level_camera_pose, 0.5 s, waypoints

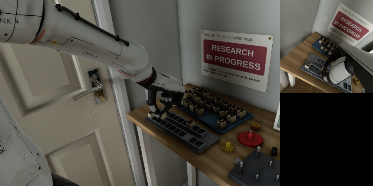R 20 425 670, -8 99 11, 81 0 58, 8, tips 21 45 176, 23 85 177, 10 64 90, -15 60 80, -31 59 72. Camera 494, -7 45 89, 99 15 0
R505606418492599511581500558008t500500500i500500500m500500500r500500500l500500500

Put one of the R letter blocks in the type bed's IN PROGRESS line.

R505607418491599510581501558000t501511497i501490497l501500500
